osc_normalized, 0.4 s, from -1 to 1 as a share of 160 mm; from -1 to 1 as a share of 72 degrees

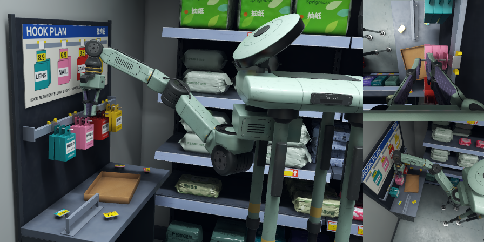R 773 -215 372, 3 15 -99, 97 -23 0, 12. Base. Camera 394 1345 720, 1 -97 -23, -100 -2 5

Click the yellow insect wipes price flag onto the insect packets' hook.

[-0.324, 0.332, -0.247, 0.000, 0.000, 0.000, 0.80, 0.000, 0.000, 0.000]
